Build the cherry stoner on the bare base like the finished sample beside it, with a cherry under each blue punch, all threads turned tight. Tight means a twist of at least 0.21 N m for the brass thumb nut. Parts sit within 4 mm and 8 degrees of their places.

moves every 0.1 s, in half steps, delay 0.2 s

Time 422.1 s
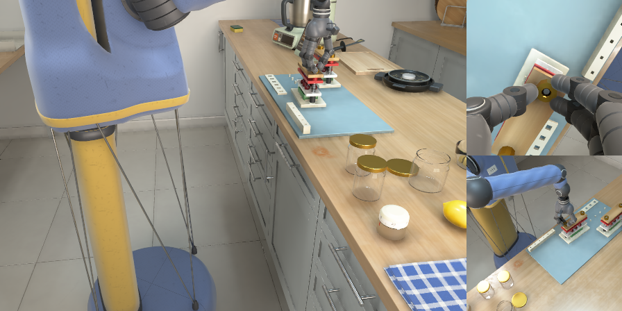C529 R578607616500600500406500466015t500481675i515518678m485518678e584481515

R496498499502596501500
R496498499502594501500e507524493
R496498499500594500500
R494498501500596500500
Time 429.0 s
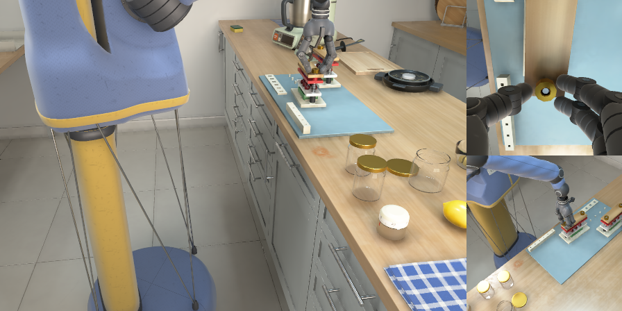C529 R577607616500600500600500509027t500474677i515524678m485524678e567452529

R496498502500540500500t500510496i500494497m500494497e542564468
R497500501500566500500t500513495i500491497m500491497
R499498502500588500500t500511496
R498498503500596500500t500511496i500492498m500493498
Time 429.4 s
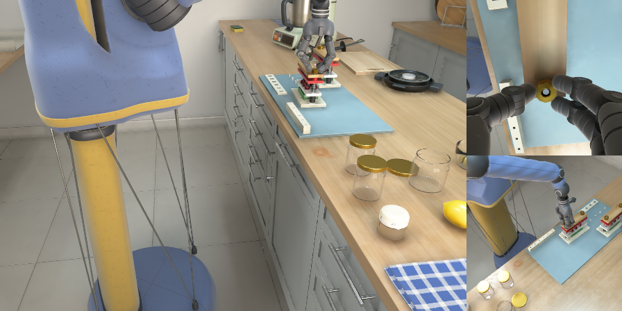C529 R577607616500600500599500486016t500480676i515518677m485518677e574462523

R499498502500598500500
R500498500500598500500e515530491
R500498500500598500500
R500498500501596498500
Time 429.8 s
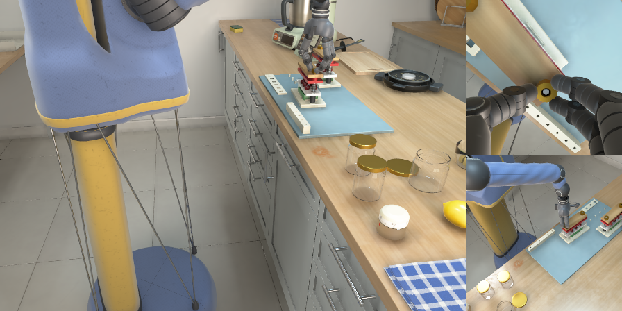C529 R577607616500600500564501424015t500480676i515517677m485517677e578468520

R500498500500598500500e513526492
R500498500500598500500
R500498500498596499500
R499498497500598500500e510526495
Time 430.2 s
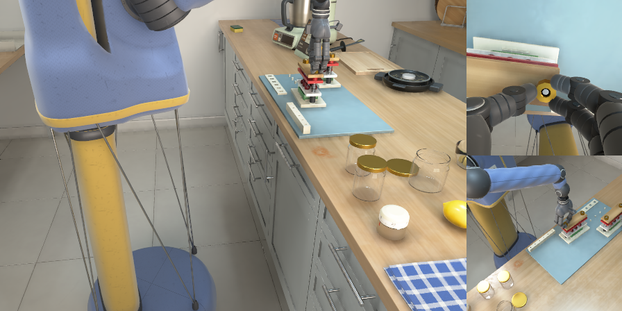C529 R577607616500600501496501400015t500480676i515517677m485517677e580474518

R499498497500598500500
R498498499500596500500
R498498499500592500500e510524492
R498498499500588500500e504508498
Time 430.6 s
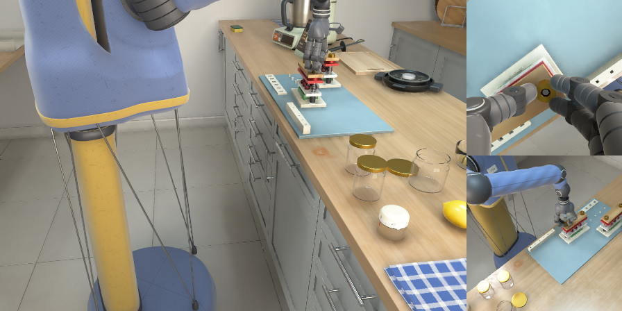C529 R578607616500600500429500429015t500480676i515517677m485517677e583479516

R497498498500588500500e500502500
R497498498500592500500
R497498498500594500500
R496498499500594500500e508522498
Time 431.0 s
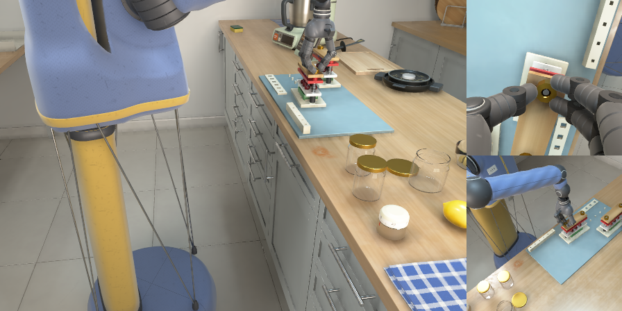C529 R578607616500600500402500482015t500480676i515517677m485518677e583480515

R496498499500594500500
R496498499500594500500
R496498499500594500500e508522495
R496498499500592500500
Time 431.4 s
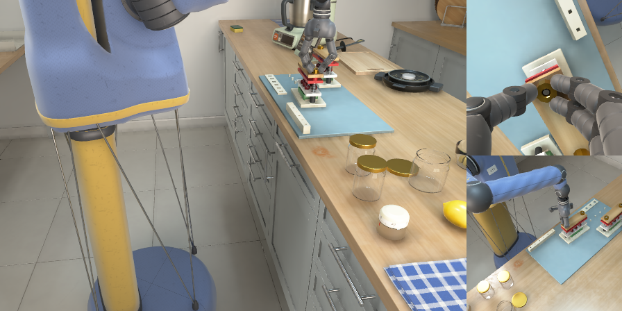C529 R578607615500600500419500558015t500480676i515517677m485518677e585486513

R494498501500592500500i500492496e507520497
R496498502500594500500
R496498502500592500500
R496498502501592498500e505520496
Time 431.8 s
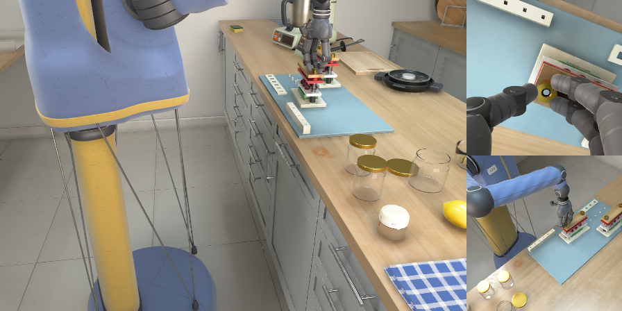C529 R577607615500600500477500597015t500480675i515517677m485518677e587490512

R496498502501594498500
R496498502500592500500e506518494
R498498503500582500500e500496500
R498498503500568500500e491468506
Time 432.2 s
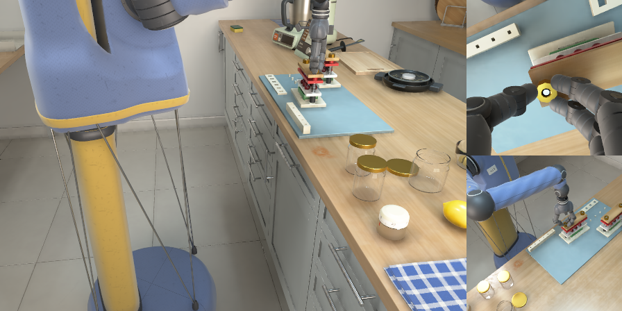C529 R577607615500600500546500589015t500480675i515517676m485518677e588493512

R496498502500544500500e490466505
hold
hold
hold
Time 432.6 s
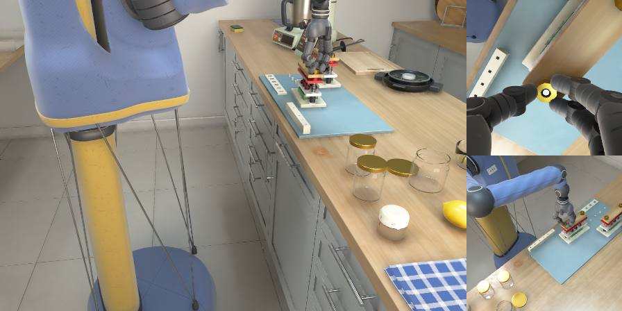C529 R577608615500600500578500563015t500480676i515517676m485518677e586488514

Rt500506498i500495498m500496499
R499498502501496498500t500501500i500499500m500499500
R499496502500482500500t500499500i500501500m500501500
R498494499500466500500t500498500i500503500m500503500
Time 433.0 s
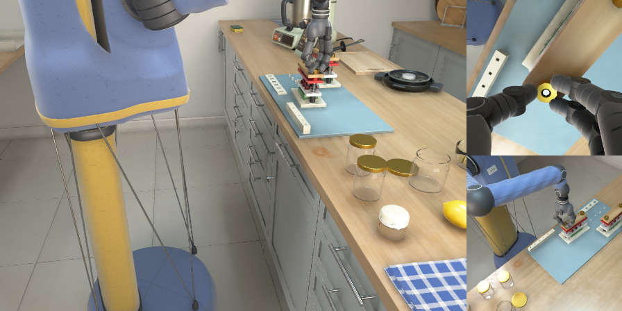C529 R577608615500600500578500563016t500479676i515517676m485518677e586487513

R498496499500440500500t500498500i500503500m500503500e496488499
R497496501500418500500
R497496501498408499500m500502500e494482501
R498498499498408499500m500501500
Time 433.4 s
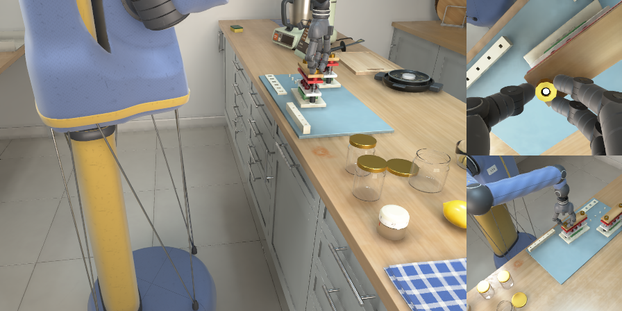C529 R577607615500600500544500590022t500477676i515521677m485521677e585485514

R499498502500406500500e493482503
R499498502500406500500t500499500m500501500
R499496502500408500500i500502500m500502500e492482505
R499496502498406499500
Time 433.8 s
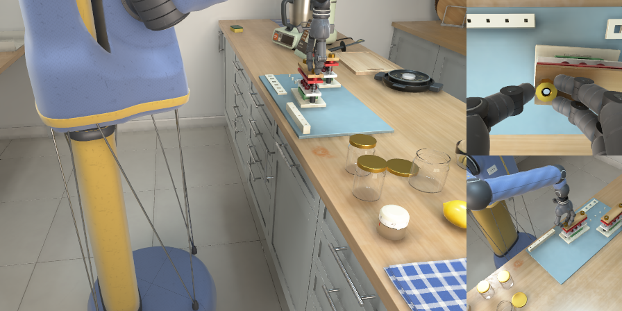C529 R578607615500600500474500597023t500477676i515521677m485522677e583480515

R498496503498406499500t500499500e493482507
R496498502500408500500
R499498502500408500500t500499500i500501501m500501501e491482506
R499496502498406499500t500499500
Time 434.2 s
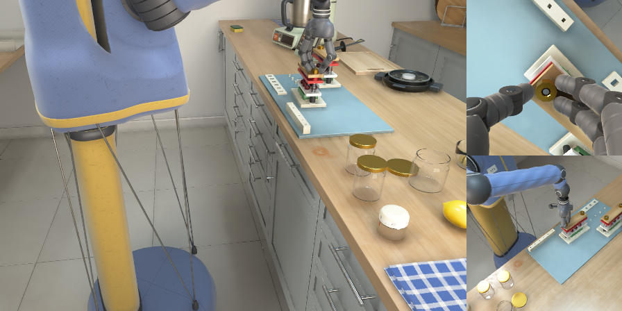C529 R578607615500600500417500556025t500475676i515523677m485523677e581476516

R497496501498404499500i500501501e491478511
R496498502500402500500
R498498503500402500500e490480508
R498498503500402500500
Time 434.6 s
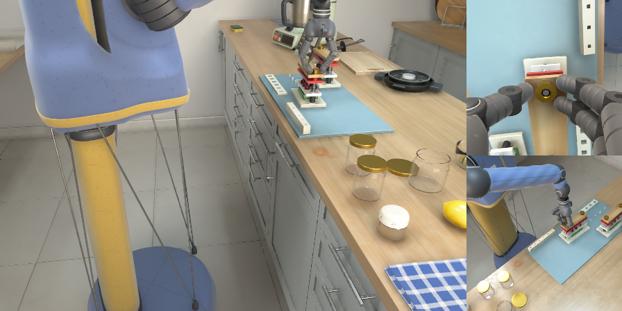C529 R578607615500600500401500486027t500475676i515524678m485524678e579470519

R497496501498402499500e488478511
R496496502498404499500
R494498501500402500500e487476513
R496498502500402500500
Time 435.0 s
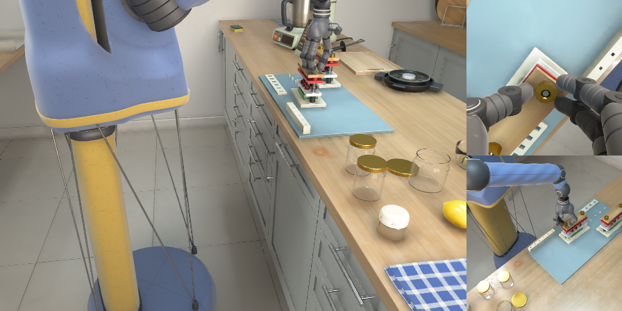C529 R578607616500600500436500423028t500474676i515524678m485524678e576465522

R496496502500402500500
R494498501500402500500e486478515
R494496501500404500500
R494496501498404499500
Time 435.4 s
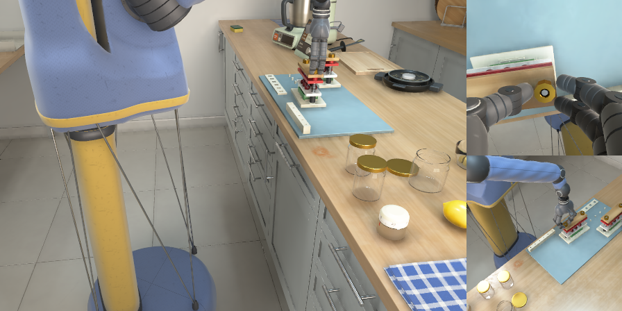C529 R578607616500600500507500400028t500474676i515524678m485524678e572459525

R494498501498402499500e484478518
R497498501500400500500
R496496499500402500500e483478515
R496496499500402500500
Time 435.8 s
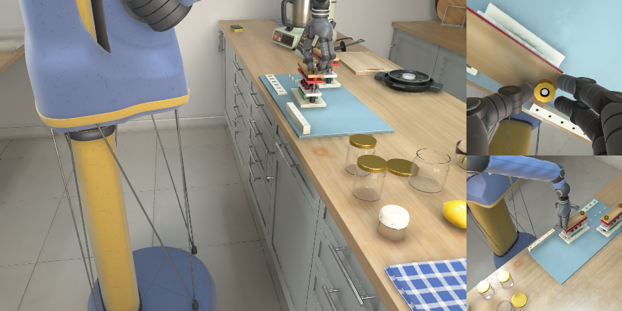C529 R577607616500600500565500424028t500474676i515524678m485524678e569454528

R496498499500404500500
R497500501500418500500e502506504
R497500501498438499500e522526485
R497500501500464500500
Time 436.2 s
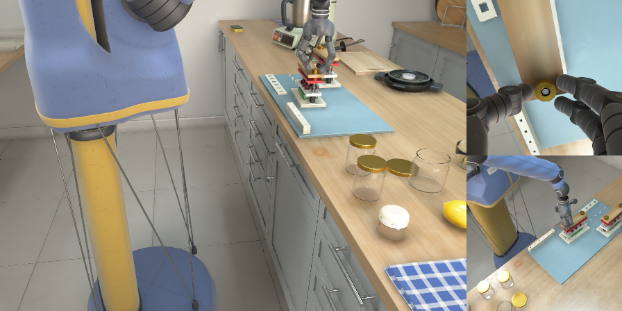C529 R577607616500600500599500487028t500474676i515524678m485524678e565449531

hold
R497496501
hold
hold
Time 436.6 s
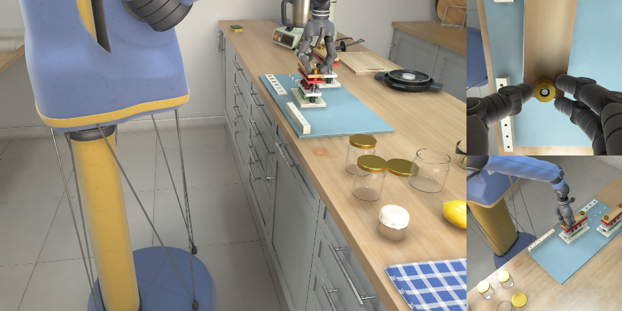C529 R577608616500600501600500510028t500474676i515524678m485524678e567452529

hold
R497498501498502499500t500507500i500493500m500492500e513518494
R496498502498506499500t500501500i500499500m500499500e520530487
R495498504500522500500t500505499i500496499m500496499e526538479
